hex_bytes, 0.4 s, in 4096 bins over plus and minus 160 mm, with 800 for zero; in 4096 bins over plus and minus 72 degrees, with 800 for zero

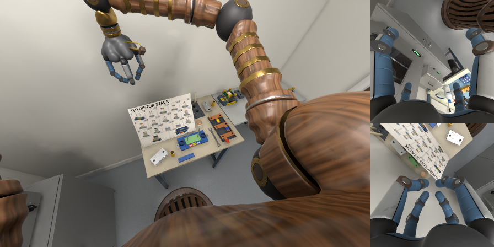R -255 360 513, 0 100 1, -92 1 -40, 30, tips 0 -25 179, 25 0 179, 0 25 179, -25 0 179. L -521 336 -186, 0 100 0, 93 0 38, 195, tips 0 110 179, 110 0 179, 0 -110 179, -110 0 179. Base. Head -22 55. Camera 849, 0 82 57, 100 0 0

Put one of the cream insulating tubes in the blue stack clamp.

7C73DE98C8087D473DD8E8008008008008008008008008008008008007FD8167F7800800800000800800800800800800800800800800800800800800800800800
